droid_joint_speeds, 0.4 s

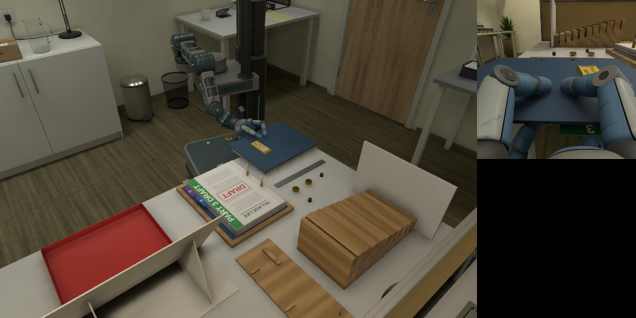R joints -5 -88 85 76 -40 -68 97, 74 647 769, -30 95 4, 67 24 -71, 32, tips 0 -21 152, 20 0 152, 0 30 155, -30 0 155. Torso joints 503. Base. Camera 662 1784 1597, -31 -74 -59, -92 39 -1

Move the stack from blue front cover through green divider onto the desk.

[-0.07, 0.06, -0.10, 0.16, 0.09, 0.02, 0.05, 0.88, -0.005, -0.037, 0.020, 0.097, -0.005, 0.096, -0.022, 0.095, 0.051, -0.081, -0.012, 0.038, 0.000, 0.000, 0.000, 0.000]
